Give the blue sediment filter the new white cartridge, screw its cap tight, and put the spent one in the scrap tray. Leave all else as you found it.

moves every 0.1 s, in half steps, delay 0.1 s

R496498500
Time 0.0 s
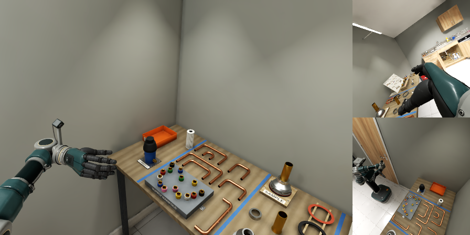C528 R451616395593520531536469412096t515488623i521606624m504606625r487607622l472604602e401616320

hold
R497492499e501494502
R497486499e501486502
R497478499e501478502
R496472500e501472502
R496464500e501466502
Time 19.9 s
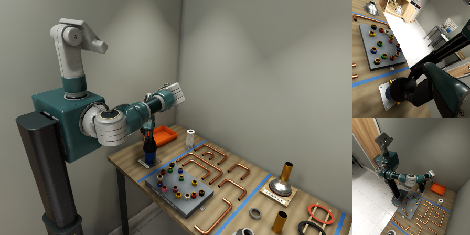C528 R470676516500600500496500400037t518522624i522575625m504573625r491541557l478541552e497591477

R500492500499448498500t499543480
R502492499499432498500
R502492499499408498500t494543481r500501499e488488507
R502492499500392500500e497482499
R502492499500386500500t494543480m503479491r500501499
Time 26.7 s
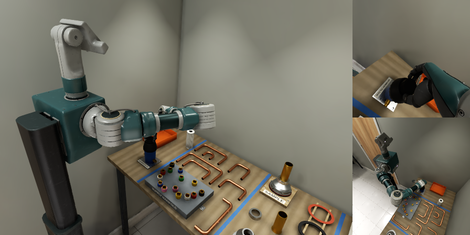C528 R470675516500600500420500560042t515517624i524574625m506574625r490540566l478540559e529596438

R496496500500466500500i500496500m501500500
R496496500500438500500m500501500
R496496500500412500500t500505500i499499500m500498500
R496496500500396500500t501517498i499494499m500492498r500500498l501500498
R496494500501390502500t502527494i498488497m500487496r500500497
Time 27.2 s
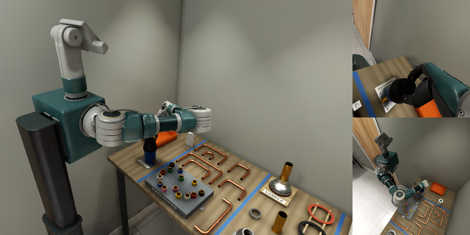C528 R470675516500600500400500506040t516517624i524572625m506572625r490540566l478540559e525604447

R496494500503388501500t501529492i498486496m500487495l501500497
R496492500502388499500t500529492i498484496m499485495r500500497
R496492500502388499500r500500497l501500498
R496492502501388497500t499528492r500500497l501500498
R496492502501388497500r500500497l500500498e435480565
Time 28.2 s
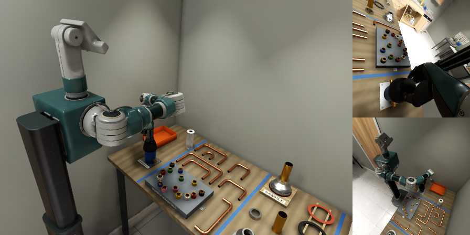C528 R470674516499600500531500405038t517520624i524572625m505572625r491541558l479540553e499599475

R497494499501388497500
R497494499502388499500
R497496499500388500500r500501499l500501499
R499496498500388500500
R498496496501388502500e526446477
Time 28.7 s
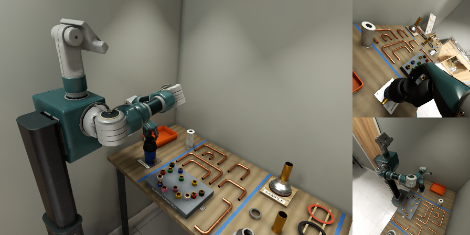C528 R470674517500600499596500473038t516519624i524572625m505572625r490542556l478541551e500590475

R498498496501386502500e543464463
R497498495499386503500e562498448
R497498495499388503500e570504436
R497500495502388504500
R497500495502388504500
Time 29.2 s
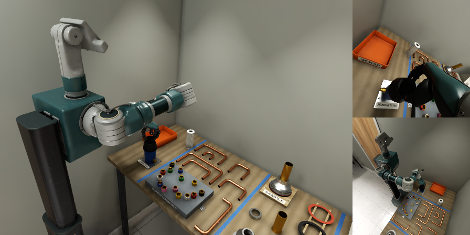C528 R470674517500600500576500565038t516519624i524572625m505572625r490542556l478541551e513586463

R497500495500386504500
R496500493500386504500e556482415
R496498493500398504500e548498421
R496498493500420504500e535508440
R497498495499448503500e521506463
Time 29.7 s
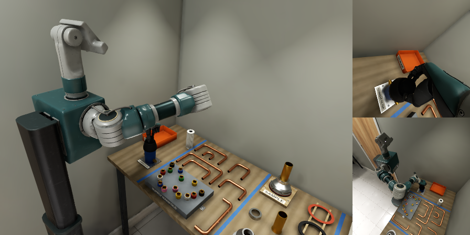C528 R470673517500600500498500600038t515520624i524572625m505572625r490542556l478541551e525583445

R497498495501476502500
hold
hold
R497498495498498501500t498521495i499488497m501488496r500501500
Rt499507499i500496499m500496499
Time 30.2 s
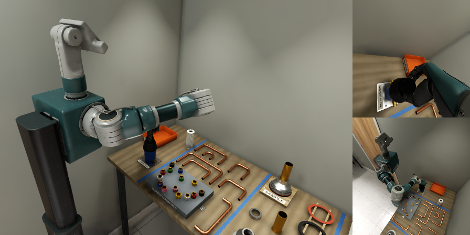C528 R470673517500600501487499599038t515520624i524572625m505572625r490542556l478541551e526584443

R497498495498502501500t500499500i500501500m499500500r500499500
R497500495498508501500t500499500i499501500m499501500r500499500
R497500495500524500500t500498500i499501500m500501500
R495502496499546498500t500497500i499501500m500501500
R495504496499574498500t500494500i499504500m500505500r500500501l500499501
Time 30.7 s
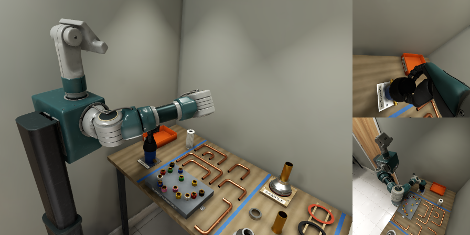C528 R470673516500600500504500600044t515517624i525576625m505576626r490542556l478541551e526587444

R496504497499596498500t500493500i499508500m501509500r500498503e468540559
R497502499499608498500i499508500m501508499r500499506l501498505
R496500502500610496500t500498500i500504500m501503500l501499504
R496500500500610496500r500500503l501498504
R496500500500610496500i500498500r500500502l500500504
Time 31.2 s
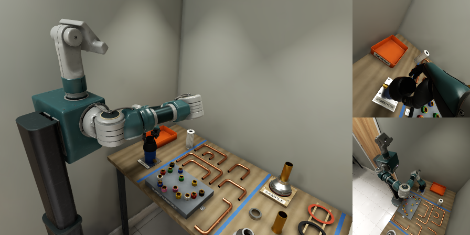C528 R470674516499600500582500558058t515511624i524584626m506583626r490540562l479539555e516597460

R496500500501612497500m500499500r500500502
R496500502499612498500r500500502l500501503e440504558
R498500501499612498500r500500502l500500502e439464556
R499496503500610496500r500500502e443454550
R498496501501610497500e456472536
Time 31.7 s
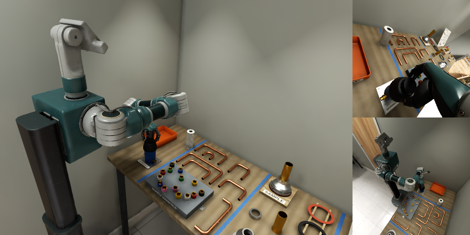C528 R470674516500600500593500464056t515511624i524582626m506582626r490540565l478539560e502597474

R496498502502610499500e474498519
R498494501502610499500
R497498499500610500500
R497500499500610500500
R497498499500610500500
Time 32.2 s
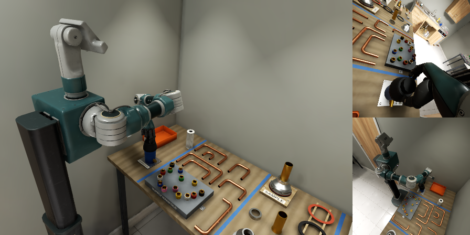C528 R470675517500600500522500402056t515511624i523582626m506582626r490540566l478539560e499601475

R497500499500610500500
R497500499500610500500
R499500498500610500500
R499498498500608500500
R497498499500608500500
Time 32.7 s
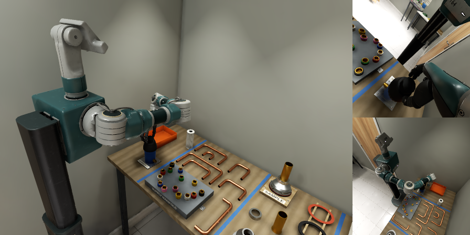C528 R470675516500600500431500427056t515511624i523582626m506582626r490540566l478539560e511606464

R496500497499610498500
R496500497499610498500
R496500497500610500500
R497500499502610499500
R498500496502606499500
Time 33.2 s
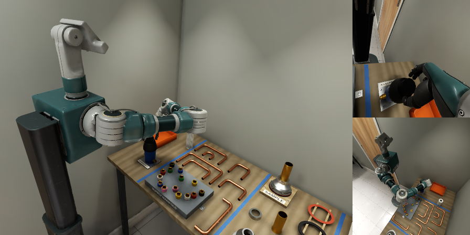C528 R470675516500600499401500517056t515511624i523582626m506582626r490540566l478539560e525605444

R496500497502588499500
R495500498500564500500
R496500500500534500500e505472493
hold
R496500497502502499500
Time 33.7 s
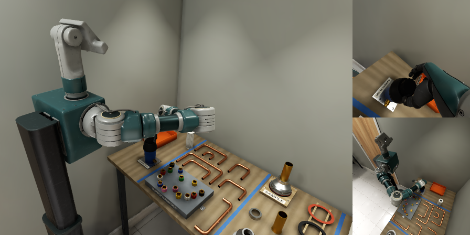C528 R470675517500600500421500561056t515511624i523582626m506582626r490540566l478539560e529598438

hold
R496498497
hold
hold
hold
R496498500
